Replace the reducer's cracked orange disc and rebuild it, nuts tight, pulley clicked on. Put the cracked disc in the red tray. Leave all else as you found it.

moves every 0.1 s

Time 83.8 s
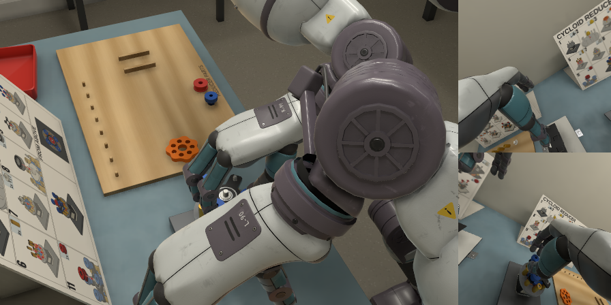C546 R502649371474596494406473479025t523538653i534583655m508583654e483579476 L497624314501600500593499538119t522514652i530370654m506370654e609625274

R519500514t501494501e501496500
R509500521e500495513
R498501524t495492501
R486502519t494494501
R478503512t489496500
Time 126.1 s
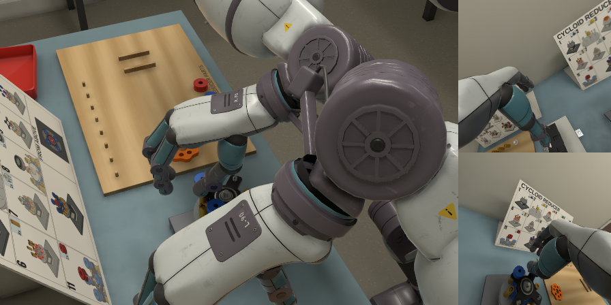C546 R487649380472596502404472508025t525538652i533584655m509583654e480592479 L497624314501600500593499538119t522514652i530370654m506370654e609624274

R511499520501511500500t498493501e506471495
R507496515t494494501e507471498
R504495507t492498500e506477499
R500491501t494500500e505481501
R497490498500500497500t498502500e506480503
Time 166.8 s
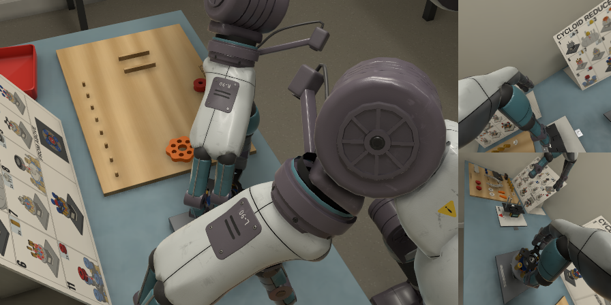C546 R499651380500600498463498407077t522509653i534607655m508607654e487577517 L497624314501600500593499538119t522514652i530370654m506370654e609624274

R500483500
R500488500
hold
hold
hold
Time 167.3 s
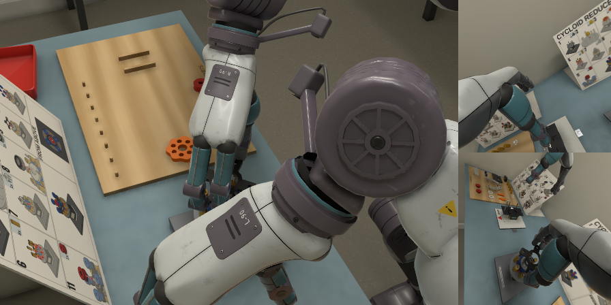C546 R499647380500600499463499407077t522509653i534607655m508607654e488575518 L497624314501600500593499538119t522514652i530370654m506370654e609624274

R496500510e504498510
R491499522
R484498538
R479498550e517513553
R476499558e523515560
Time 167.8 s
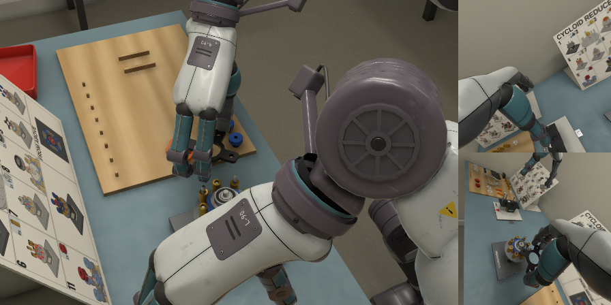C546 R492646397499600498463498407077t522509653i535607655m508607654e493578534 L497624314501600500593500538119t522514652i530370654m506370654e609624274

R475500560e527518561
R475504561e530521559
R475509560e531523554
R475513560e532526549
R475516560e533525544
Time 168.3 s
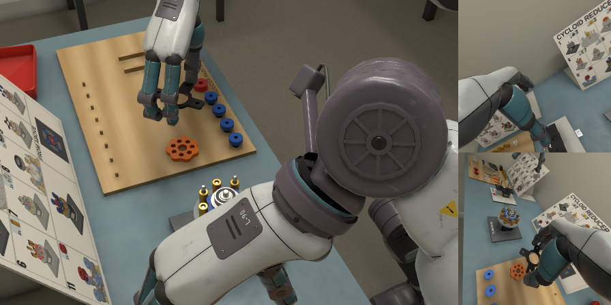C546 R479650429499600498463498407077t522509653i535607655m508607654e508590564 L497624314501600500593500538119t522514652i530370654m506370654e609624274

R475517560
R475516559
R476516559
R476516559t500515499i498492500
R475516559
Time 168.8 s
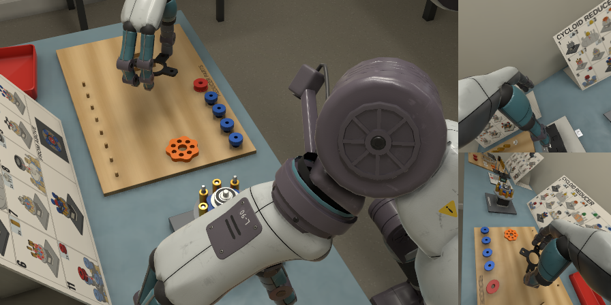C546 R466659460499600498463498407077t521509653i534607655m508607654e527603584 L497624314501600500593500538119t522514652i530370654m506370654e609624274

R475516559
R475516559
R476517556
R482523543
R489528527
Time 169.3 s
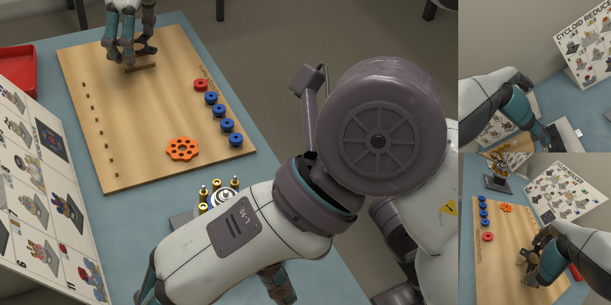C546 R455669487500600498463498407077t521509653i534607655m508607654e540611593 L497624314501600500593500538119t522514652i530370654m506370654e609624274

R495525512
R498518503501499500500
R500511500
R500508500500500500500t500512500i498494500m501495500
R500504500t500504500i499498500m501498500
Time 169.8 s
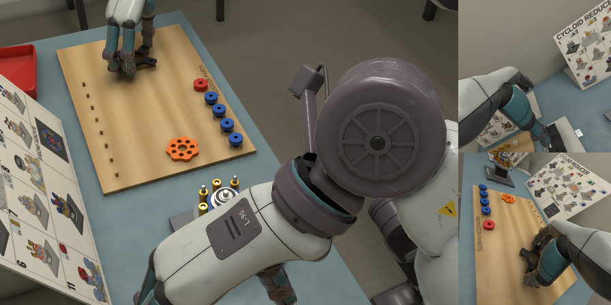C546 R454677488500600499464499407077t521509653i534607655m508607655e540612593 L497624314501600500593500538119t522514652i530370654m506370654e609624274

Rt500499500i500501500m500501500
hold
R500500500i500501500m500501500
Rt500499500i500501500m500501500
Rt500497500i500503500m500503500
Rt500493500i500507500m500507500
